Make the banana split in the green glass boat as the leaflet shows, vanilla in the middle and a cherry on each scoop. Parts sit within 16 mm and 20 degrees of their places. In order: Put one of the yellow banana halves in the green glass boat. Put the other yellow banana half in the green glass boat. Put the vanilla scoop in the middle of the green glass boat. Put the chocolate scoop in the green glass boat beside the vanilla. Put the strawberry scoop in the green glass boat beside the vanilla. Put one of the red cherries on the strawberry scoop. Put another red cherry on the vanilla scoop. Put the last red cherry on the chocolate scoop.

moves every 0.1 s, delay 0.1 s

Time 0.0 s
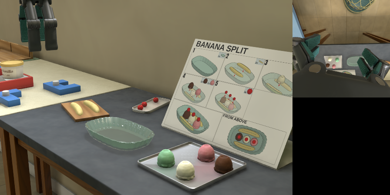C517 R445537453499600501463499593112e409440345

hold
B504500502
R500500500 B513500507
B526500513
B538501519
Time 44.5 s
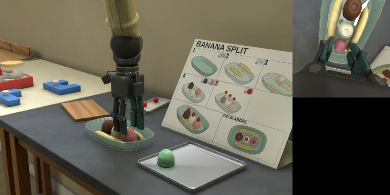C517 R486605529500600500576500565044e466444471

R511484542500498500500
R512492551500498500500e507516517
R513497554500498500500
R513499553500498500500
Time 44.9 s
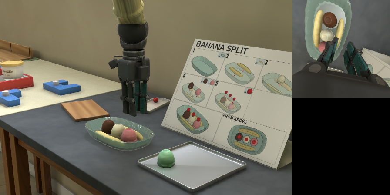C517 R490599548500600500574500567029e466447474

R513500553500497500500
R513500554501497500500e506527526
R513501554501498500500e506529526
R513501553501498499500e504530527
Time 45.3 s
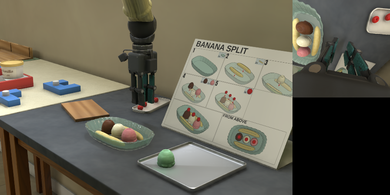C517 R496598571499600499572501570029e469458486

R513500554501497499500
R513500554
R513501554501498500500
R513502552501497499500
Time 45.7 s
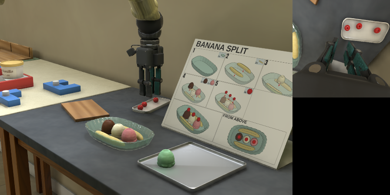C517 R502598594499600499570501572029e470472498

R512503549e496541529
R511504545501498499500
R510506538
R508507530501499499500
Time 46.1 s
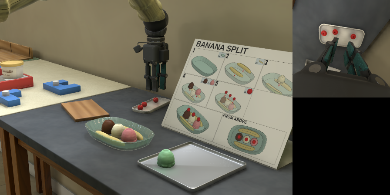C517 R508600616499600499567501574029e467495514

R504508520501499499500
R502508512
R501506506
hold
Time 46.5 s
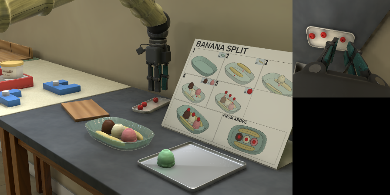C517 R509603622500600500566500575029e465504519

hold
R500499499500500500500
hold
R500501500
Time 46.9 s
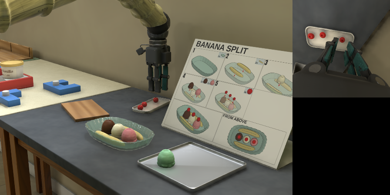C517 R509603622500600500566500575029e465503519

R501508499
R501515499
R501519499
R501519500
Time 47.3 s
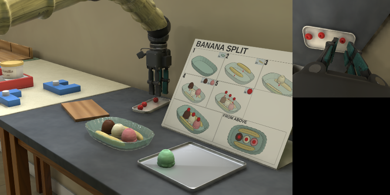C517 R510607622500600500566500575029e466506519

R500515500
R499511500
hold
hold
